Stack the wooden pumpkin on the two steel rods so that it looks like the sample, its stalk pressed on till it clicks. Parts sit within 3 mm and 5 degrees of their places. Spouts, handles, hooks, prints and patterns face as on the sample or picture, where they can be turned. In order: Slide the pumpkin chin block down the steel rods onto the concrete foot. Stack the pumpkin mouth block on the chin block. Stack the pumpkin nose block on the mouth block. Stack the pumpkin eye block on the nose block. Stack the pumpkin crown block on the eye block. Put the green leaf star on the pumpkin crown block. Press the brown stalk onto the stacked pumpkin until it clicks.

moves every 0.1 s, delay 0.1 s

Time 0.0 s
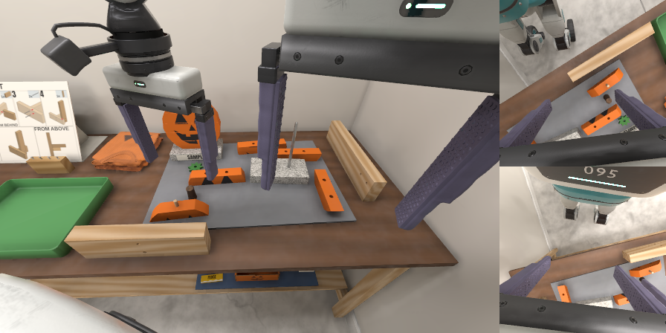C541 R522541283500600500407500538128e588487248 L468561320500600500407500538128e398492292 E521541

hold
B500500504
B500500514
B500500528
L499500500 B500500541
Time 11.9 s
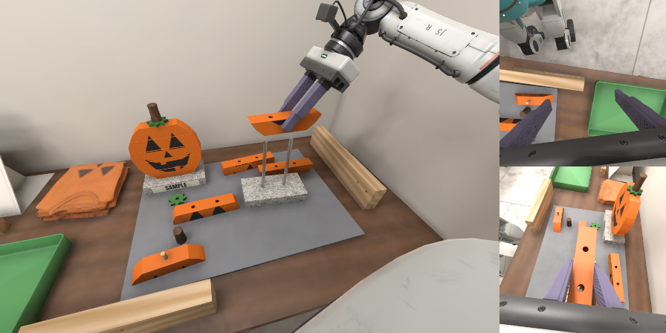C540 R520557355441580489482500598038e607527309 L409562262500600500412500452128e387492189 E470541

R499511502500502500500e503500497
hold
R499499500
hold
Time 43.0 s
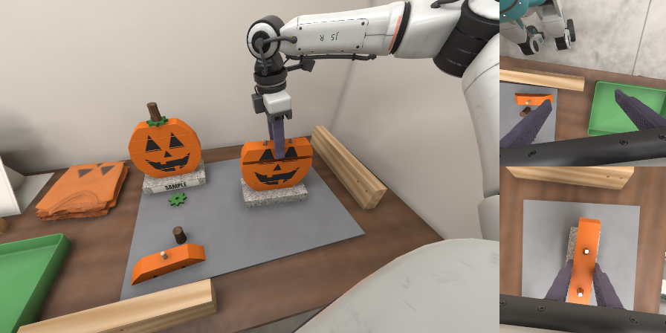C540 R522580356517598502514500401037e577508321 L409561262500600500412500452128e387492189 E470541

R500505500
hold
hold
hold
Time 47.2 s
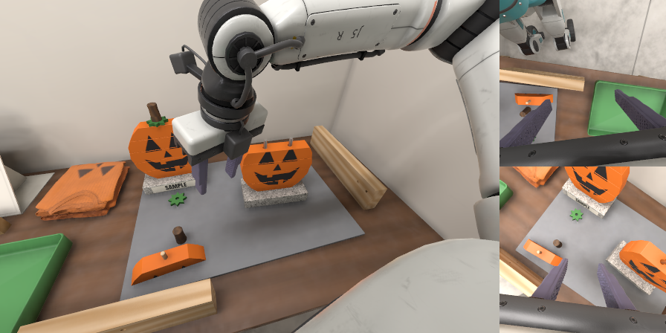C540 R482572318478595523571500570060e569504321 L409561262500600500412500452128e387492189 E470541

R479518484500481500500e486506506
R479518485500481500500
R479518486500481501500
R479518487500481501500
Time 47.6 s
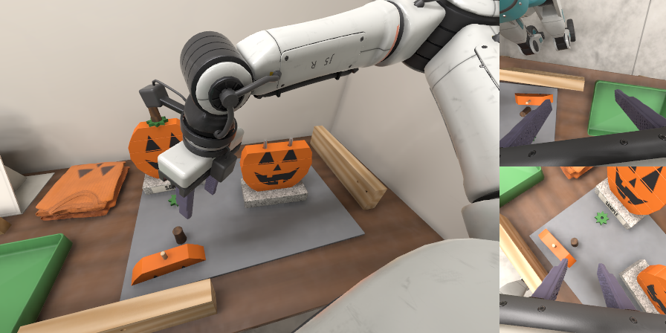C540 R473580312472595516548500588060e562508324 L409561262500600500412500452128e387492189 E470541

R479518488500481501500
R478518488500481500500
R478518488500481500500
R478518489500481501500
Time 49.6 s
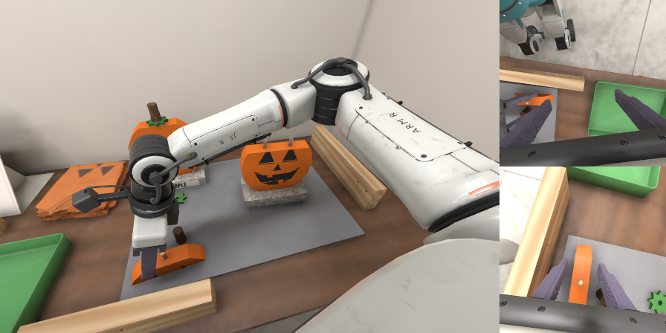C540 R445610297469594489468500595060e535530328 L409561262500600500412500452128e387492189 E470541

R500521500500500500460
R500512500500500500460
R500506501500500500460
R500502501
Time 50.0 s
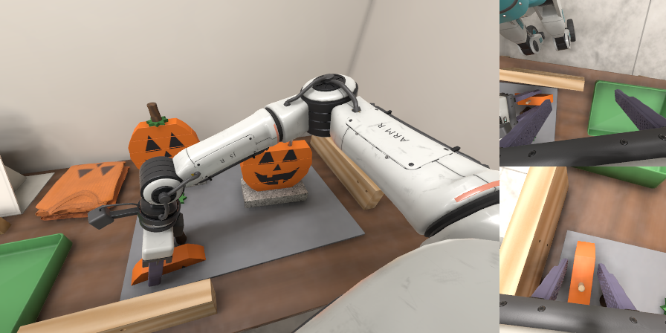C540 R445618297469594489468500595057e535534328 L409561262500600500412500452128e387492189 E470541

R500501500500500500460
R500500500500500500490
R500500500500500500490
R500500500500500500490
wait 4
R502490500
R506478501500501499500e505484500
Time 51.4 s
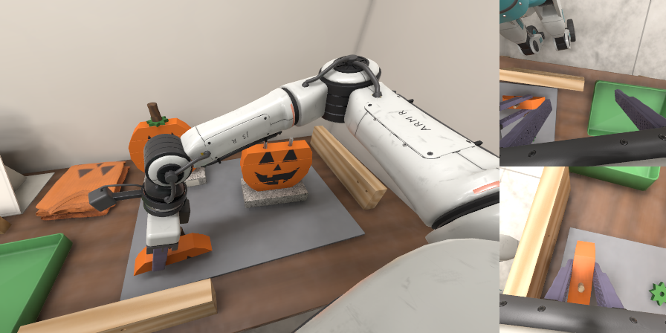C540 R454604300469595490470500595038e548524329 L409561262500600500412500452128e387492189 E470541

R544468514500503498500
R542468518500503499500
R538467524500503499500e547489493
R535467528500503499500e541489490
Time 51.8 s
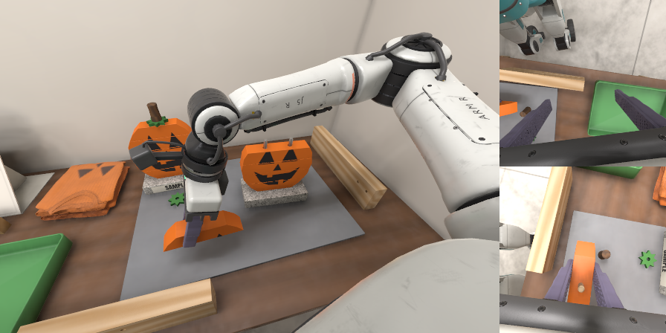C540 R473590306470595492474500597038e569519327 L409561262500600500412500452128e387492189 E470541

R531466531500503499500
R528465534500504500500
R526466537500504500500
R526467538500503500500
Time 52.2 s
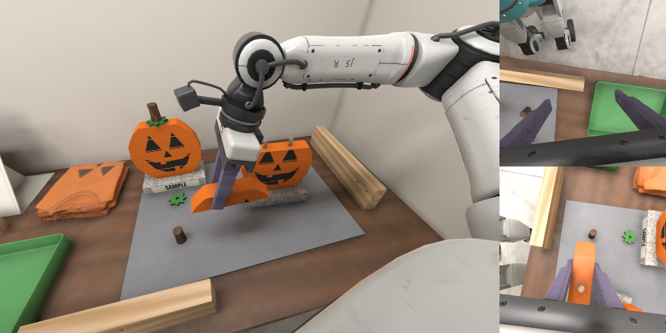C540 R486575320469595494480500598038e583517322 L409561261500600500412500452128e387492189 E470541

R527470539500503501500
R529473540500503501500
R531479541500503500500
R531483542e511499494
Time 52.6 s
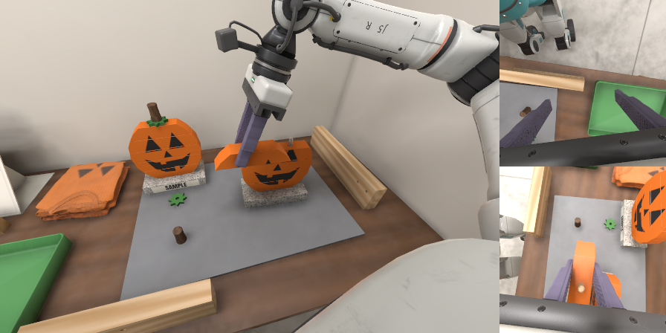C540 R497563334467594494483500599038e590518319 L409561262500600500412500452128e387492189 E470541

R530488542
R528492539501501500500
R519503527
R510511514
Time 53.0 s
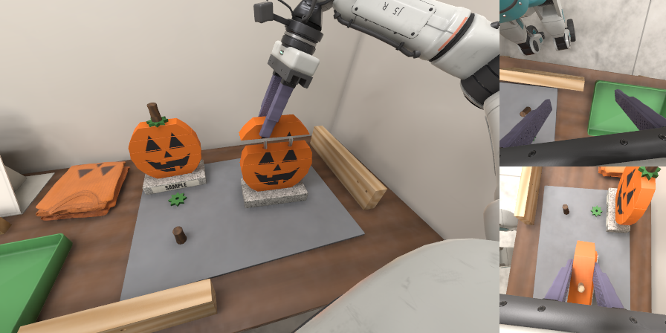C540 R512558353467594495485500599038e594519318 L409561262500600500412500452128e387492189 E470541

R503510505
hold
hold
R500500500
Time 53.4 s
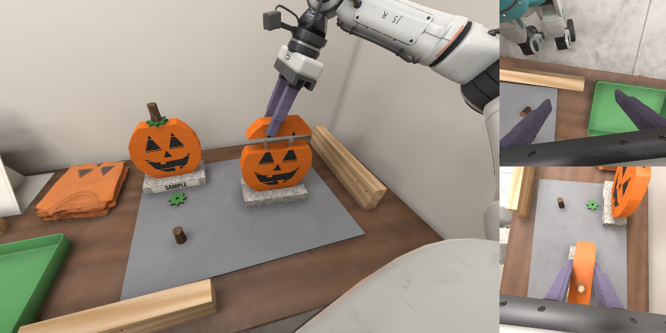C540 R513561355467594495485500599038e594520318 L409561262500600500412500452128e387492189 E470541

R500501500
R500506500499500500500
R500510499
R500511499
R500509500
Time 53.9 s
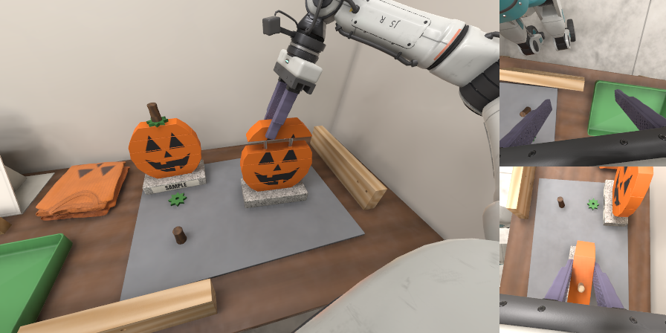C540 R513564355467594495485501599038e595522318 L409561261500600500412500452128e387492189 E470541

R500507500
R500506500
R500504500
hold
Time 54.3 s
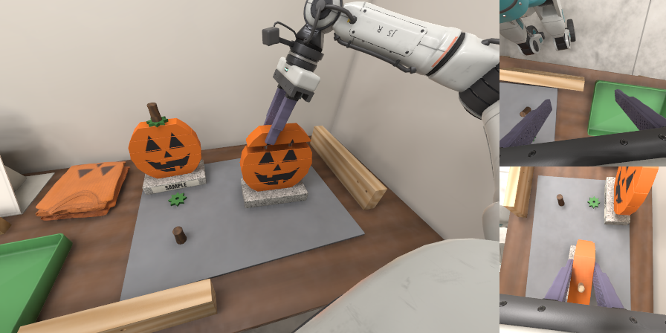C540 R513567355467594495485501599038e595523318 L409561262500600500412500452128e387492189 E470541

hold
hold
R500507500
R500514500500499500520
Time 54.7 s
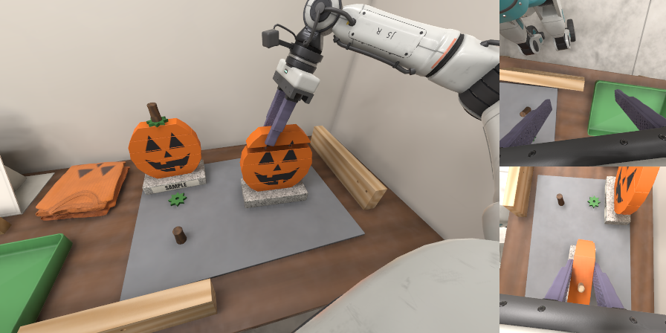C540 R513568355467594495485500599038e595523318 L409561262500600500412500452128e387492189 E470541

R500513500
R500506500
hold
hold
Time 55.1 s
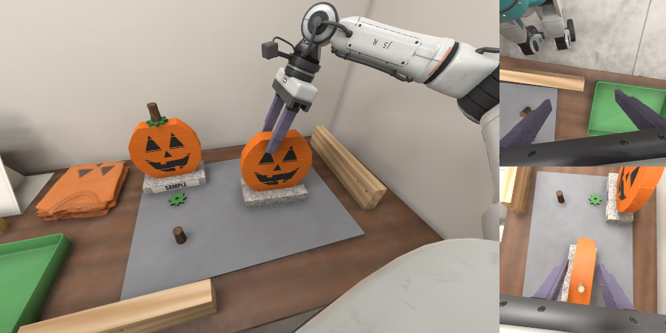C540 R513572355467594494484501599058e596525317 L409561262500600500412500452128e387492189 E470541

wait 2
R501489500
R500478500500499500500
R490470495501494497500e483482505
R476469490501489495509
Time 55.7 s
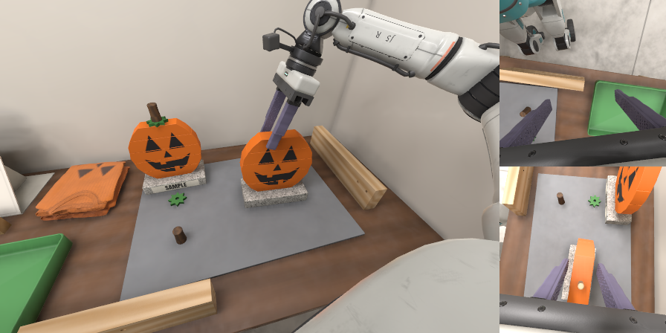C540 R513566355468594494483501599058e593521318 L409561262500600500412500452128e387492189 E470541

R463477487502486493500
R457488485503484493500
R456498484503483493500
R458507484503482494500
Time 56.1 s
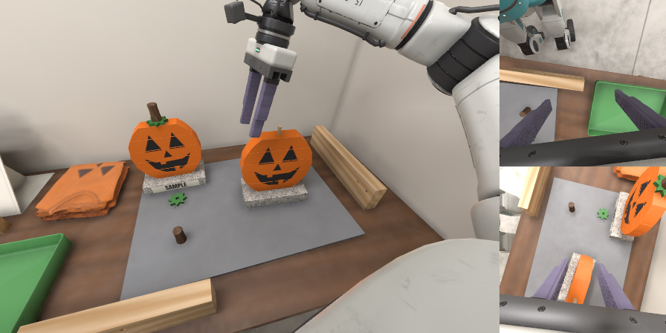C540 R497557349479597491462500592061e573513324 L409561262500600500412500452128e387492189 E470541

R462517483503482495500e460496505
R465525482503482497500e466501504
R467533482503482498500e470507504
R469539482502482498500
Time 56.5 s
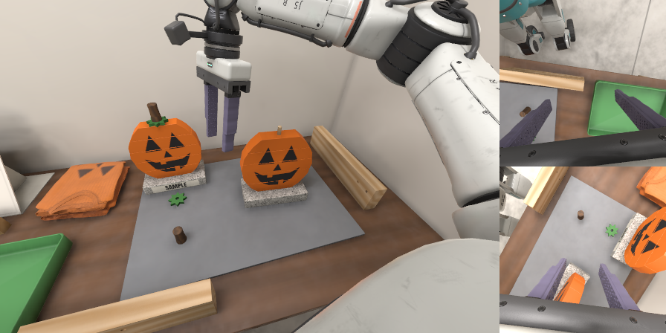C540 R480566342489599491438500578067e556513326 L409561262500600500412500452128e387492190 E470541

R470540486502482498500
R469539490503481498500
R469538496503481499500
R469537502503482499500
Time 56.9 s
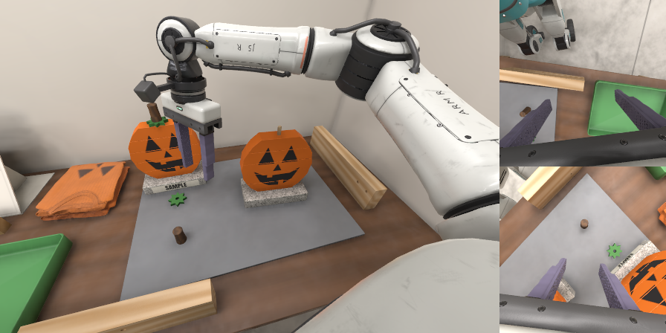C540 R467583337496600492418501558067e541520327 L409561262500600500412500452128e387492189 E470541

R469536510504482499500
R468535515504482499500
R469533521504482500500
R471530524504483500500
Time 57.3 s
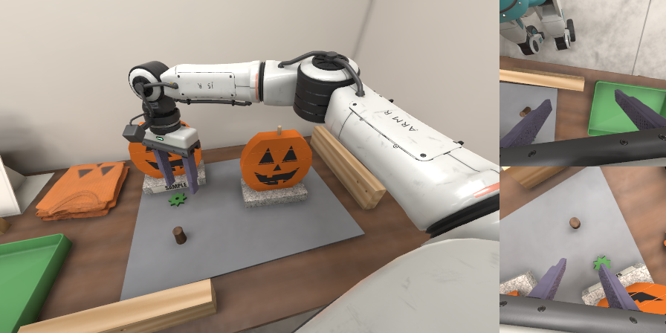C540 R453599342500600496406501533067e524530323 L409561262500600500412500452128e387492189 E470541

R477523521503487500500
R484515516502492500500
R492507510502496501500
hold
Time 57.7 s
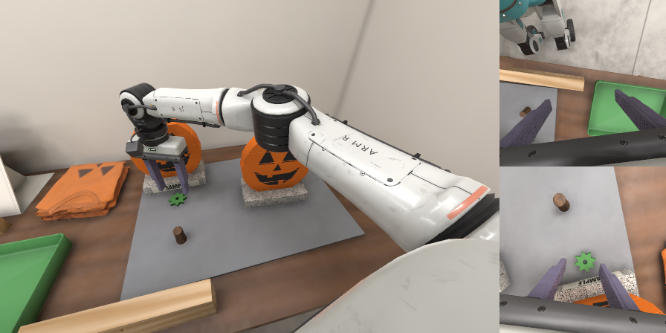C540 R445608350501600499401501516067e511536317 L409561262500600500412500452128e387492189 E470541

hold
hold
R499509500
R500519500
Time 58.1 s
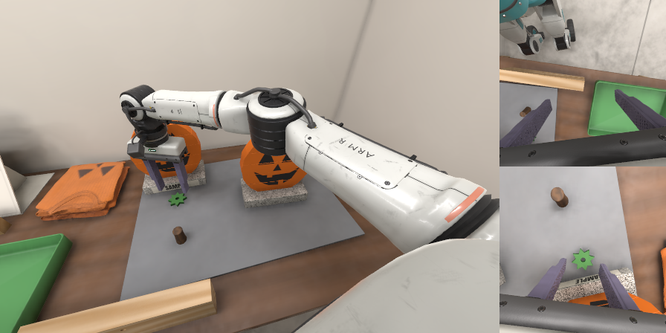C540 R444608350500600500401500516067e512536317 L409561262500600500412500452128e387492189 E470541

R500527500
R500528500500500500460
R500520499500500500460
R500508500500500500460
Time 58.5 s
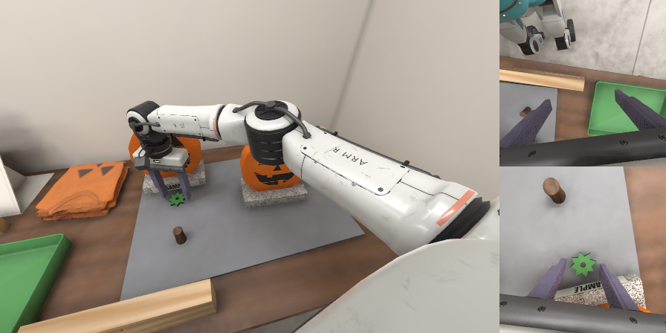C540 R444619350500600500401500516067e511542317 L409561262500600500412500452128e387492189 E470541

R500502500
R500501500500500500460
R500500500500500500490
R500500500500500500490
R500500500500500500490
hold
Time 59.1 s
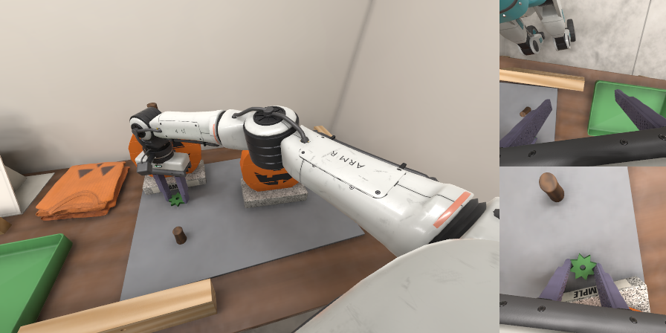C540 R444620350500600500401500516047e511542317 L409561262500600500412500452128e387492189 E470541

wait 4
R501490499
R503477498
R511466494
R521460489501501500500
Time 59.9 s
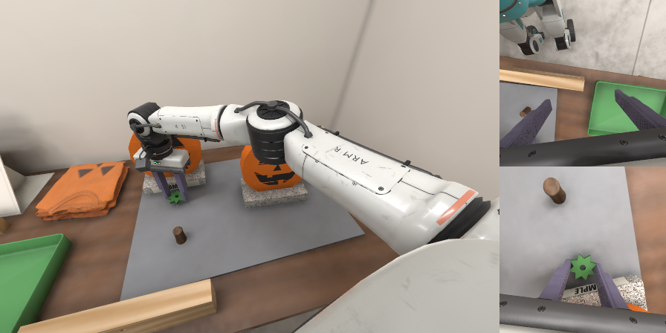C540 R445616350500600500401500516047e513539318 L409561262500600500412500452128e387492189 E470541

R530459486
R535460484500501499500e541469514
R535459487
R535456492499502499500
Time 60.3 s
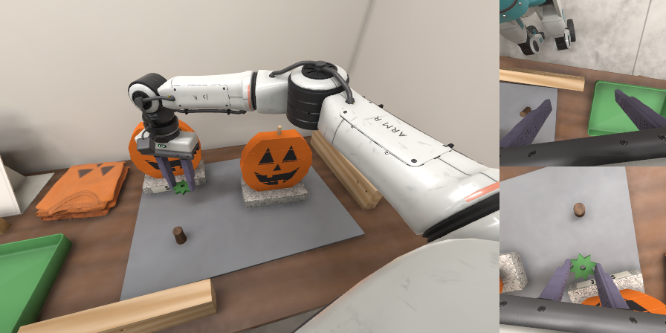C540 R458596343500600502401499517047e534523326 L409561261500600500412500452128e387492189 E470541

R534455499
R533454505499502499500
R532454508499502499500
R531454509499502500500
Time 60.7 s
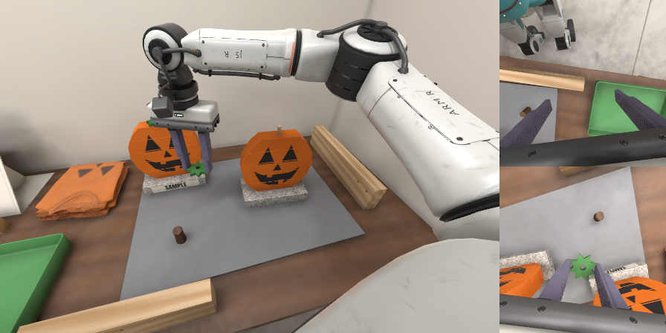C540 R472576343500600502402499520047e547514326 L409561262500600500412500452128e387492189 E470541

R533457510498503500500
R536459511
R541466512499502499500e529487495
R546473514e532490495
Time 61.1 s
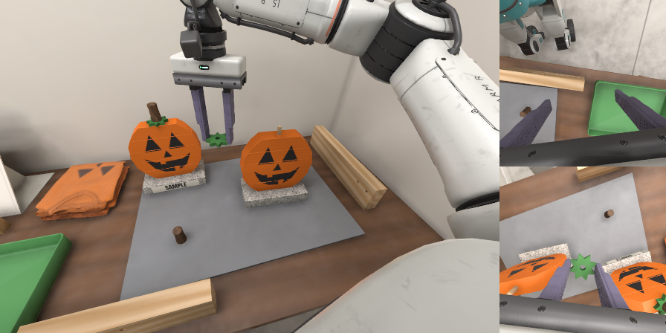C540 R488558347499600500403499523047e559508325 L409561262500600500412500452128e387492189 E470541

R550481515e536493493
R551488516e538495491
R550493515500501499500e536500492
R545497513e532501491
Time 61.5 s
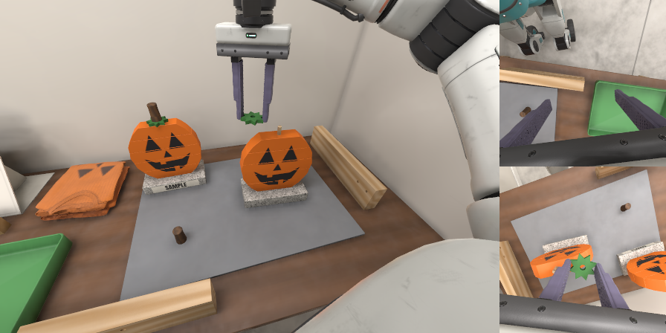C540 R509550353499600500403500524047e575507321 L409561261500600500412500452128e387492189 E470541

R531506509e523500492
R516512505e514502496
R505510502
R501504501500500500500
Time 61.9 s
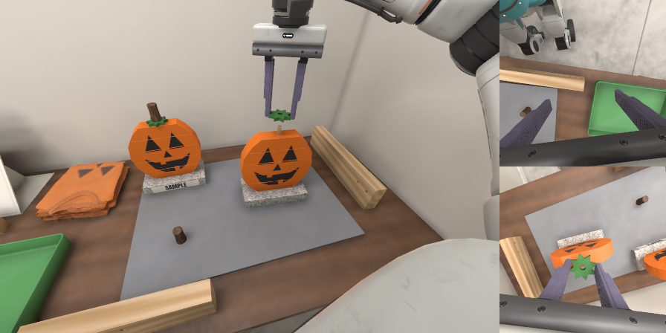C540 R521553356500600500403500525047e582508319 L409561262500600500412500452128e387492189 E470541

hold
hold
R500505500
R500510499
